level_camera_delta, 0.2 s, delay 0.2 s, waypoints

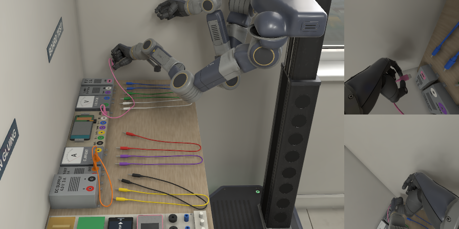R -62 669 1744, -88 42 -22, -24 0 97, 14, tips 17 27 106, 17 68 108, 6 43 74, -10 40 66, -21 39 60. L -253 891 1731, -83 54 -11, 15 3 -99, 4, tips 18 -33 107, 20 -59 108, 7 -45 63, -10 -43 56, -22 -42 51. Base. Camera 999, 0 55 84, 100 -1 0

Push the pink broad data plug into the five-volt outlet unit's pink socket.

R500500499501499499501t499499500i500500500m500500500r500500500l501500499 L480519499499513515496t501490495i500510494m500500500r500500499l500500500 B500500500
